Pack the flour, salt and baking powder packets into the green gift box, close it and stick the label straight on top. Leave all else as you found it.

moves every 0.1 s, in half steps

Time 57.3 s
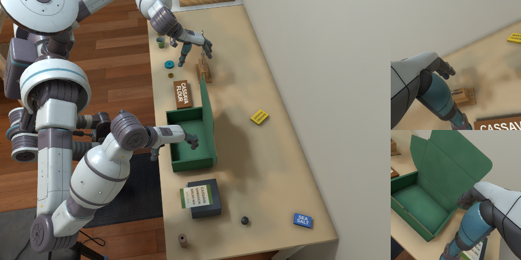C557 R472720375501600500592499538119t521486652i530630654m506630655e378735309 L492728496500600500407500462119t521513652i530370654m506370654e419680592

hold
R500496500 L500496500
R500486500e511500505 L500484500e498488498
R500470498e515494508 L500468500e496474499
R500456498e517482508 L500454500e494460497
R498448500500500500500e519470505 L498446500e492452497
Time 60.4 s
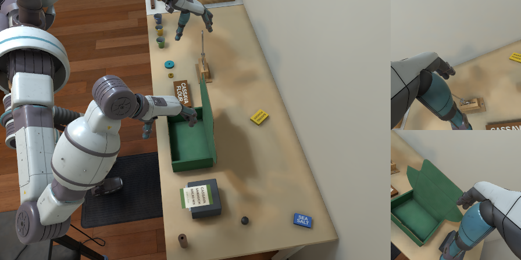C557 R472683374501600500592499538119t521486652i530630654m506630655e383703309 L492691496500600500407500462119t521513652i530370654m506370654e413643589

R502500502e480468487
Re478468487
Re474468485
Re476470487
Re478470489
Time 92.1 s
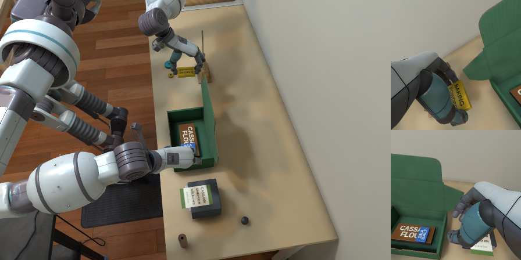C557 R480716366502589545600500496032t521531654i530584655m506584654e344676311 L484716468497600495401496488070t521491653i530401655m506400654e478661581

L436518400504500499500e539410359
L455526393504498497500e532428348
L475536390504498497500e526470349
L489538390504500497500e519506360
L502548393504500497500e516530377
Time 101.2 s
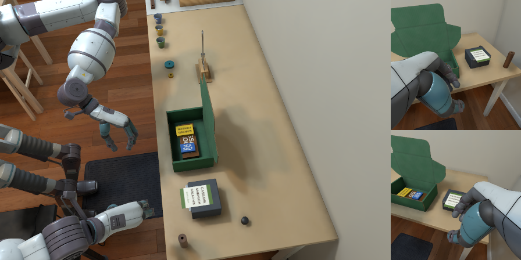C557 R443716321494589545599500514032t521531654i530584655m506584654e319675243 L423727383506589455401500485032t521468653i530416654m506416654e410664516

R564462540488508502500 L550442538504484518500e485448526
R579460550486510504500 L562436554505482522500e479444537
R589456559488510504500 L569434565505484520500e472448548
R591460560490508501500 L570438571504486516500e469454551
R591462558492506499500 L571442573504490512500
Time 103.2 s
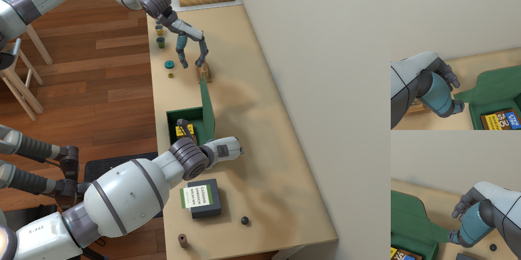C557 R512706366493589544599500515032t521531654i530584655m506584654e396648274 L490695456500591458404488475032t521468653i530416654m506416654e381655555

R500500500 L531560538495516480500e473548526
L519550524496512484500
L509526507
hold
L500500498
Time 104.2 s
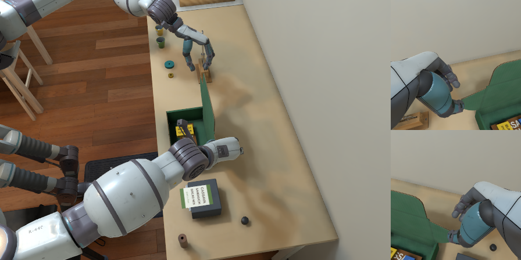C557 R512706366494589545599500514032t521531654i530584655m506584654e396648274 L497706463507589455401500485032t521468653i530416654m506415654e378663559

R511500492500498500500 L511500490 B494505500
R517500492 L517500492 B493506500
R521498489 L521500489 B491507500
R522498487 L524500487 B490508500
R526500482 L524500483 B488510500
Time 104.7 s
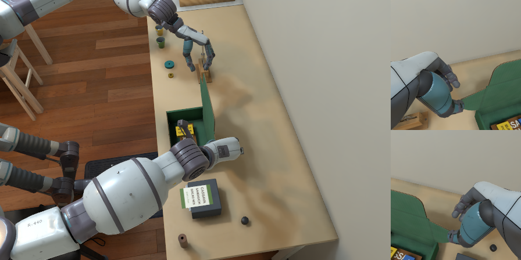C557 R513706366493589545599500515032t521531654i530584655m506584654e394649278 L497706462506589455401500485032t521468653i530416654m506415654e377663558

R526500482 L526498484 B488511500
R526500484 L526500482 B487511500
R528500484 L528500486e521496479 B487510500
R528500484 L528500482e523494477 B487510500
R528500480 L528498482 B488510500
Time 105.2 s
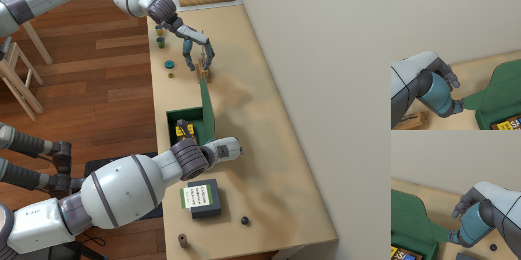C557 R512706365493589545599500515032t521531654i530584655m506584654e390650285 L497706463506589455401500485032t521468653i530416654m506415654e376663556

R526498484 L526498480 B489510500
R522502487 L522502487 B490509500
R519502489 L521502489 B491508501
R517500490 L517500492 B493506500
R513500492 L513498492 B494504500
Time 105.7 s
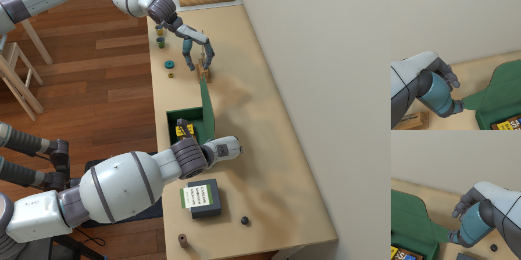C557 R512705366493589544599500515032t521531654i530584655m506584654e387651291 L497706463507589455401500485032t521468653i530416654m506415654e375663555

R509500495 L507500495 B496503500
R504502497 L503502495
hold
hold
hold
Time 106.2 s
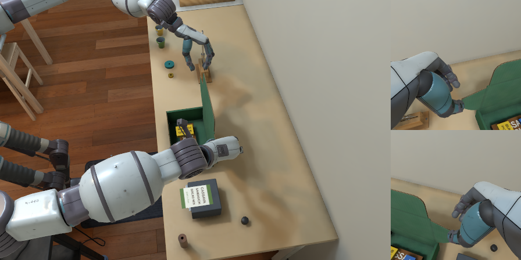C557 R512706366493589544599500515032t521531654i530584655m506584654e386651292 L497706463507589455401500485032t521468653i530416654m506415654e374663555

hold
hold
hold
hold
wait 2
R500498500 L500498500
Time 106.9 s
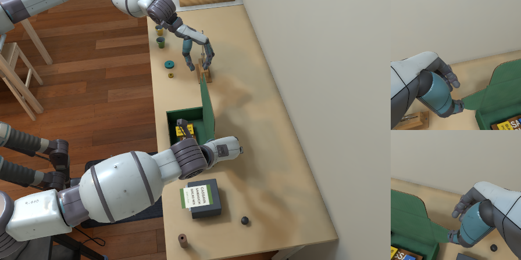C557 R512706366493589544599500515032t521531654i530584655m506584654e386651292 L497706463507589455401500485032t521468653i530416654m506415654e374663555

R500496500e500504498 L500496500e500504502
R500496500e500512498 L500496500e502510502
Re499520496 Le503518504
Re499522496 Le505520503
Re499526496 Le505524503
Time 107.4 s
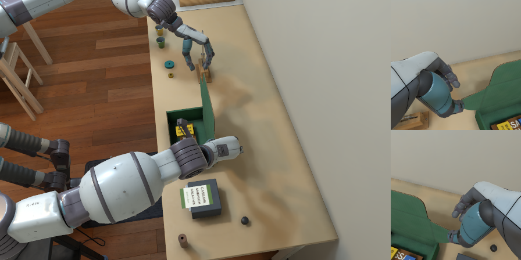C557 R512706366493589544599500515032t521531654i530584655m506584654e387655292 L497706463507589455401500485032t521468653i530416654m506415654e375666556

R500498500e499524496 L500498500e505524503
Re502520498 Le504520501
R500504500e502518498 L498504500e502516502
Re500510500 Le502508500
L500502500
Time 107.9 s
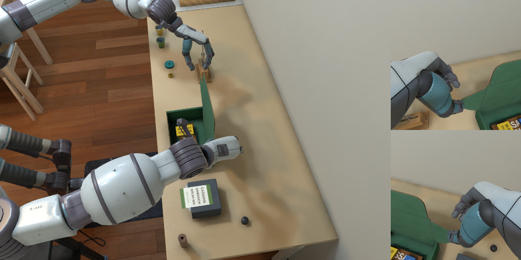C557 R512706366493589544599500515032t521531654i530584655m506584654e387659291 L497706463507589455401500485032t521468653i530416654m506415654e376670556

hold
hold
hold
R496526501500502500500t500502500i500499500m500499500 L502518486
R493548505t500506500i500496500m500496500 L506532473t500497500i500501500m500501500
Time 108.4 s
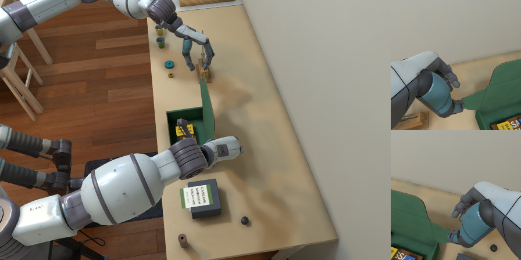C557 R512706366494589544599500515032t521532654i530584655m506584654e387660291 L497706462507589455401500485032t521468653i530416654m506415654e376671556

R493560509i500495500m500495500 L506544467500502500500t500494500i500504500m500504500
R496550513t500506500i500495500m500495500 L506538473i500504500m500504500
R496542517t500501500i500498500m500499500 L504536481t500495500i500505500m500505500
R496536519t500504499i500498500m500499500 L502530486i500505500m500505500
R498522514t500502500m500499500 L502532486t500498499i500501500m500501500e505508493
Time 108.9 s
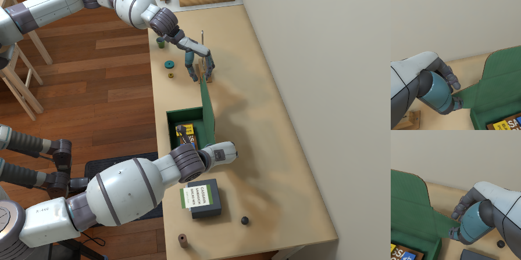C557 R511719370494589544599500514019t521539653i530578655m506579654e387663291 L498716456506589455401500486019t522461653i530422655m506422654e379676552

R499510506t500505500i500495500m500495500 L502528486t500494498i500503499m500501499
Ri500495500m500495500 L503518490t499500500i500501500m500499500
Rt500505500i500495500m500495500 Lt500498500i500502500m500501500
Rt500505500i500495500m500495500 L500500500t500496499i500504499m500502500
Rt500505500i500495500m500495500 Lt500501500i500500501m500500501
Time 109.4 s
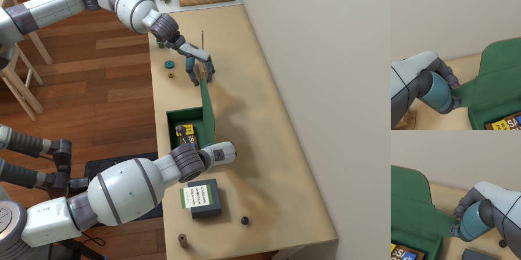C557 R511720370494589545599500514006t522545653i530572655m506572655e387663291 L498720454507589455401500486012t522457652i530425654m506423654e380677551

Rt500505500i500494500m500495500 Lt500499501i500502501m500503501
Rt500505500i500494500m500495500 Li500503500m500504500
Rt500501499i500498499m500499499 Lt500497501i500506500m500506500
Rt500505498i500497498 Lt500496500i500506500m500506500
Rt501509496i500495497m500499498 Lt500495500i500505500m500505500
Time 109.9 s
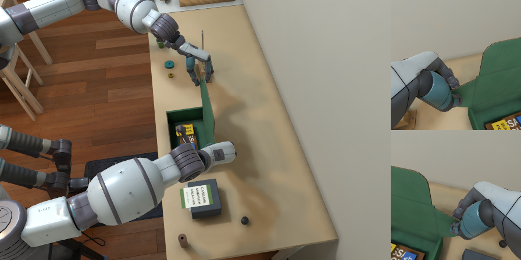C557 R511720370494589545599500514000t522547654i530568655m506568655e387663291 L498720454507589455401500486006t522456654i530429655m506428655e380677551

Rt501511497i500494498m500498499 Lt500495500i500501500m500506500
Rt501509497m500497499 Lt500497500m500505500
Lt500497499i500504499m500501499
L500502500t500493497i500507498m500501498
Rt500509497 Lt501490496i500508497m500502497
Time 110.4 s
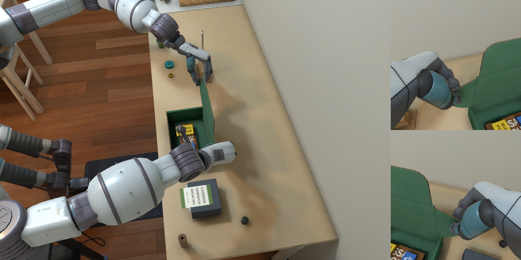C557 R511720370494589545599500514000t522549653i530568655m506569654e387663291 L498720454507589455401500486000t522452654i530433655m506432655e380677551

hold
Lm500503499
Li499507498
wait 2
R492498497506516501500 L488500498496486501500
R479498497510530501500 L477500495492472499500
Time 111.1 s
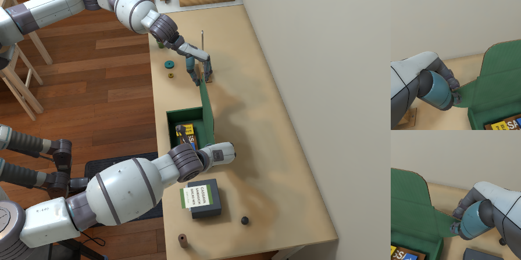C557 R510720370496588547600500508000t522549653i530567655m506569654e386663290 L497720454509588454402500480000t522452653i530433655m505433654e380677552

R471498496512538500500e463482467 L469500492490464497500
R470498500510538499500e468484472 L468498488489462495500
R472498504512538498500 L472500486489462495500
R473500510512538498500 L476500483489462495500
R472502514512538498500t504509497m500495498 L477504479489462495500e510510486
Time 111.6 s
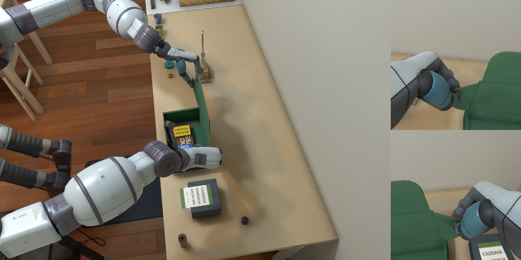C557 R504720371514583554597500475000t519549653i530567655m506570655e378659283 L491720452528583452414500449000t519452653i530434655m505431655e378680554

R472502518510538497500 L478502473491462493500i500505498m501505498
R473500522510536497500 L480500468491464493500
R475500526512536496500 L481502466491464493500
R478502529511536494500 L483502466491462493500t505492498i500508497e531514457
R478504529509538493500 L485504464493462491500e534512451
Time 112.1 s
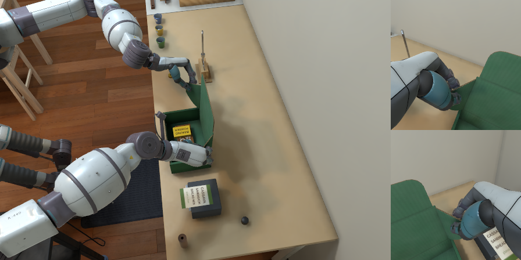C557 R498720375535577554584500445000t521550652i530570656m505567654e376660281 L487720447548577458435500424000t521451653i530431656m506433654e382683548

R476504532509538493500 L485504462493464491500e535514447
R476506532509536493500t502507498i499490497m501499500 L483506462494464489500e535518443
R472512532509534491500 L479512463494464489500t501491497i499511496m500501500e533522443
R468516529509534489500 L473516461494466487500e532526439
R461526525509530489500 L467526464494472487500e524532450
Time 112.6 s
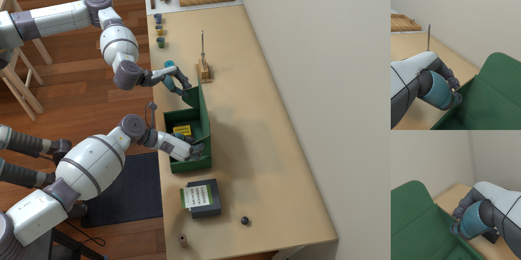C557 R492721380557569545562500422000t523549653i529572656m506567654e381664285 L482721440567569472461500408000t523452653i530429656m506434654e390688535

R456534520509522491500 L463532469496478486500e516536457
R458542516507514491500 L462542475496486488500e508536471
R459550510507506493500i500488495m500501500 L463550479497492492500e502536486
R462558505505500495500 L466556484497500494500
R470560502503496495500t499507498m500499499 L470558488497504494500e488556500
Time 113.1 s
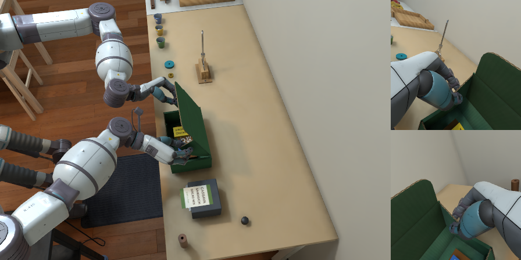C557 R482730380567560543554500416001t524549653i530573656m506568654e381670285 L473730436576561477471500404000t523452653i530429656m506434654e391696530

R476558501504494497500 L477558491497506496500t499491497i499513496m500499500e479570507
R480554501504492497500 L479554495497506496500e475578507
R486550498502492498500 L483548496499508496500e471576510
R490546497500492500500 L488544498500508498500m500502499e471568510
R494530501500494500500 L494528497e481542507
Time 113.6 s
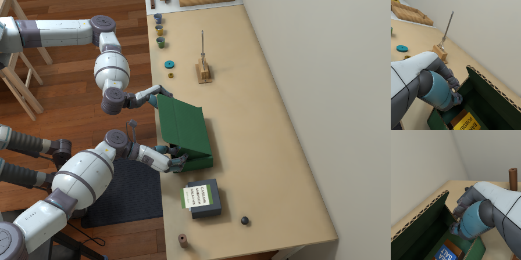C557 R477740379568557547557500418001t523548653i530573655m506566653e378676282 L468740436578557474468500405001t522453653i530429656m506434654e385714532

hold
R503508504500496502500 L501506496
L503504495500504502500
hold
hold
hold
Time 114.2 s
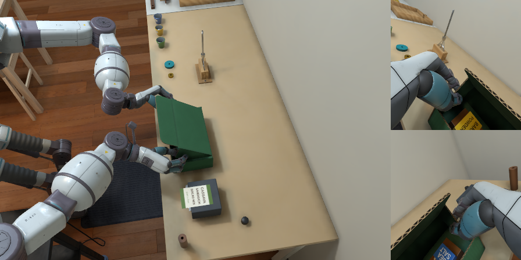C557 R477741379567556548558501418001t523548653i530573655m506566653e378676281 L468741436578557473467500405001t522453653i530429656m506434654e384716532

Lt500495499i500506498
Lt500501500i500501500m500501500
Rt498508497 Li500499500m500499500
hold
Lt500500499i500499500m500498500
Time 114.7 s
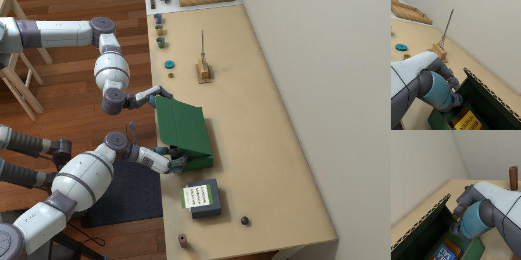C557 R477741379567556548558501418001t522548653i530572655m506566653e378676281 L468741436577557473467500406004t522455653i530427656m506434654e384716532

Lt500501500m500498500
Lt500505500i500496499m500494500
Lt499508500i500488499m500490500
Li500490499m500491501
R501504504 Lt500503500i500497498
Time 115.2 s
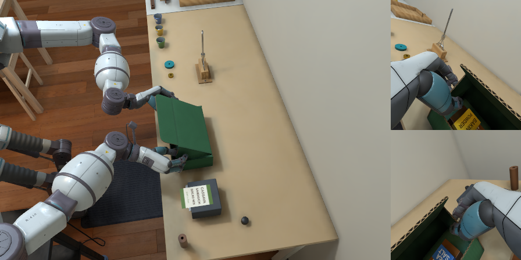C557 R477741380567556548558501418001t522548653i530571655m506567653e378676281 L468741436577558472466500406022t521462653i530416655m506423654e384716533

Li500502498m500497501
Li500505499m500499500
L490498499t500503500i500502500m500497500e494512501
L475494495m500497500e488532498
L461490493i500502500e481548496
L457490494e479552493
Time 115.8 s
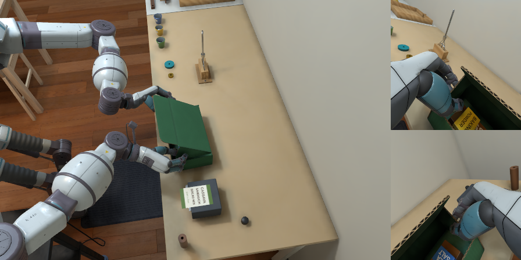C557 R477741380567557548558501419000t522548653i530571655m506567653e378676281 L464740435577558472466500406027t521465653i530416655m506419655e382721532

L460488501t500504500i500499500m500496500e475550497
L463486513500498498500t500507500i500495500m500493500e471548506
L469484537t500510500i500490500m500490500e467534525
L476480558t500511500i500489500m500489500e464510547
L495480565498508502500t500511500i500489500m500489500e463486568
